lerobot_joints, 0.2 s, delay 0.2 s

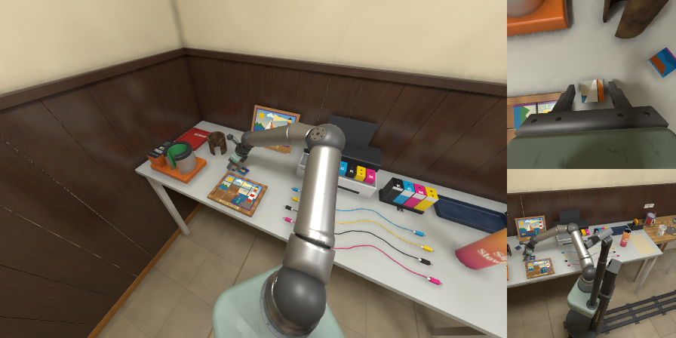R joints 44 59 56 91 -42 31 -23, 688 -15 37, 38 33 -86, 66 -75 0, 63. Torso joints 524. Base. Head -21 45. Camera 8 121 678, 66 -25 -71, -36 -93 0
{"j1.pos": 44.1, "j2.pos": 59.3, "j3.pos": 55.6, "j4.pos": 91.3, "j5.pos": -41.9, "j6.pos": 31.4, "j7.pos": -23.1, "grip.pos": 57, "t1.pos": 524.5, "forward.pos": 0.0, "left.pos": 0.0, "turn_left.pos": 0.0, "pan.pos": -21.0, "tilt.pos": 45.2}

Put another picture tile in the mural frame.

{"j1.pos": 43.6, "j2.pos": 60.2, "j3.pos": 54.4, "j4.pos": 91.5, "j5.pos": -42.5, "j6.pos": 30.0, "j7.pos": -23.0, "grip.pos": 57, "t1.pos": 524.5, "forward.pos": -0.1, "left.pos": -0.1, "turn_left.pos": 0.0, "pan.pos": -21.0, "tilt.pos": 45.2}
